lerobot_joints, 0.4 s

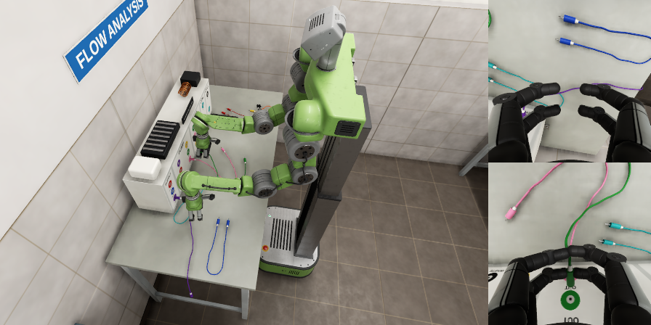R joints -18 9 40 57 131 131 60, 545 -46 123, 4 0 -100, 0 100 0, 0, tips 15 -6 132, 18 4 131, -18 11 130, -18 -10 130. L joints 16 -12 60 61 126 141 33, 481 314 139, 0 0 -100, -24 97 0, 26, tips 18 21 130, 18 -21 131, -18 -21 131, -18 21 130. Torso joints 838. Base. Camera 163 896 1284, 11 -62 -78, -98 -17 0
{"right_j1.pos": -18.5, "right_j2.pos": 8.5, "right_j3.pos": 40.3, "right_j4.pos": 57.4, "right_j5.pos": 131.4, "right_j6.pos": 131.4, "right_j7.pos": 60.3, "right_grip.pos": 0, "right_thumb_x.pos": 14.9, "right_thumb_y.pos": -5.6, "right_thumb_z.pos": 131.6, "right_index_x.pos": 18.4, "right_index_y.pos": 4.2, "right_index_z.pos": 131.4, "right_middle_x.pos": -18.4, "right_middle_y.pos": 11.1, "right_middle_z.pos": 129.7, "right_ring_x.pos": -18.4, "right_ring_y.pos": -10.4, "right_ring_z.pos": 129.7, "left_j1.pos": 16.4, "left_j2.pos": -11.5, "left_j3.pos": 60.0, "left_j4.pos": 60.9, "left_j5.pos": 125.7, "left_j6.pos": 140.5, "left_j7.pos": 33.3, "left_grip.pos": 20, "left_thumb_x.pos": 18.3, "left_thumb_y.pos": 21.0, "left_thumb_z.pos": 130.4, "left_index_x.pos": 18.4, "left_index_y.pos": -20.8, "left_index_z.pos": 130.7, "left_middle_x.pos": -18.4, "left_middle_y.pos": -20.8, "left_middle_z.pos": 130.5, "left_ring_x.pos": -18.4, "left_ring_y.pos": 20.9, "left_ring_z.pos": 130.5, "t1.pos": 837.7, "forward.pos": 0.0, "left.pos": 0.0, "turn_left.pos": 0.0}

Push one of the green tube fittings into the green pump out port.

{"right_j1.pos": -17.8, "right_j2.pos": 11.3, "right_j3.pos": 36.6, "right_j4.pos": 56.4, "right_j5.pos": 134.3, "right_j6.pos": 126.7, "right_j7.pos": 62.6, "right_grip.pos": 0, "right_thumb_x.pos": 18.9, "right_thumb_y.pos": 22.3, "right_thumb_z.pos": 102.4, "right_index_x.pos": 18.4, "right_index_y.pos": -34.0, "right_index_z.pos": 87.7, "right_middle_x.pos": -18.4, "right_middle_y.pos": -28.0, "right_middle_z.pos": 91.7, "right_ring_x.pos": -18.4, "right_ring_y.pos": 28.6, "right_ring_z.pos": 91.7, "left_j1.pos": 16.4, "left_j2.pos": -11.6, "left_j3.pos": 60.0, "left_j4.pos": 60.9, "left_j5.pos": 125.7, "left_j6.pos": 140.5, "left_j7.pos": 33.3, "left_grip.pos": 20, "left_thumb_x.pos": 18.3, "left_thumb_y.pos": 20.6, "left_thumb_z.pos": 129.7, "left_index_x.pos": 18.4, "left_index_y.pos": -20.6, "left_index_z.pos": 130.8, "left_middle_x.pos": -18.4, "left_middle_y.pos": -21.0, "left_middle_z.pos": 130.7, "left_ring_x.pos": -18.4, "left_ring_y.pos": 20.9, "left_ring_z.pos": 130.7, "t1.pos": 837.7, "forward.pos": 0.1, "left.pos": 0.0, "turn_left.pos": 0.0}
